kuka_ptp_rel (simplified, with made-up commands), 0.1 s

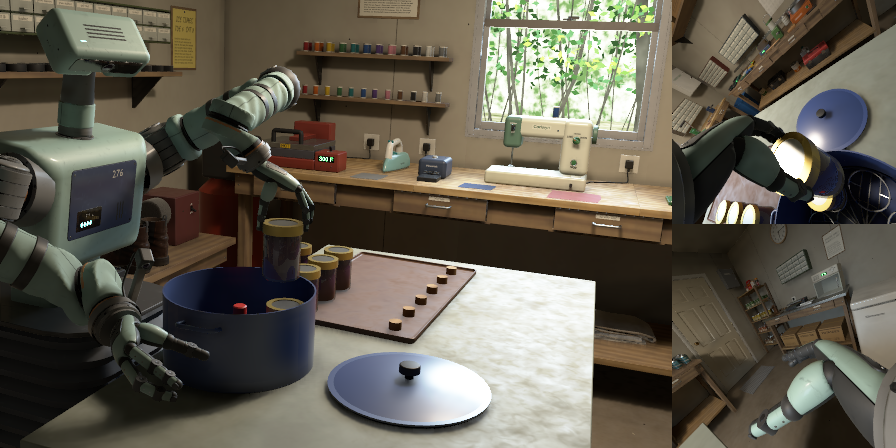R joints 87 94 -104 122 25 -80 -142, 555 -426 208, 92 18 -34, 19 -98 0, 81, tips 13 -10 103, 20 86 105, 5 88 105. L joints 123 40 -88 107 -135 118 -101, 465 29 281, 0 1 -100, -87 -50 0, 65, tips 12 -1 106, 20 -78 106, 5 -79 106. Torso joints 238. Base. Camera 979 -1097 571, -34 91 -23, 93 35 5

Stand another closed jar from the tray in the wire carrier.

R: PTP_REL {A1 -0.02, A2 -0.20, A3 -0.01, A4 -0.05, A5 0.10, A6 -0.18, A7 0.05}
L: PTP_REL {A1 -3.44, A2 -2.09, A3 -0.25, A4 0.54, A5 -3.28, A6 -0.12, A7 2.43}
L: GRIP(50.9)
